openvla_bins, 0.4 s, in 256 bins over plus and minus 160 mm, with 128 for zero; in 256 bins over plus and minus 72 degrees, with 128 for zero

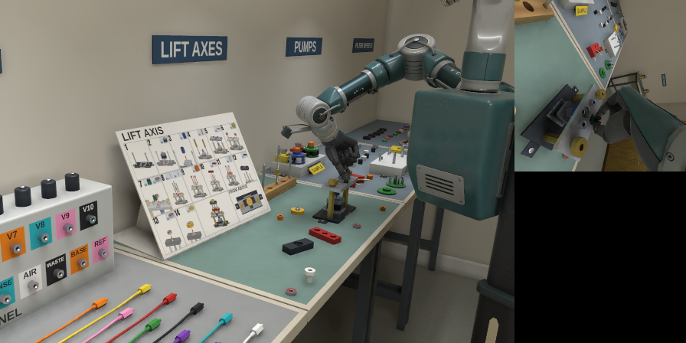R 247 12 1425, 34 94 4, 48 -21 85, 2, tips 13 34 124, 17 58 125, 6 45 63, -10 43 56, -22 42 51. Base. Camera 504, 5 -96 -27

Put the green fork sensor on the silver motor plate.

128 120 126 128 128 128 1 128 128 128 128 128 128 128 128 128 128 128 128 128 128 128 128 128 128
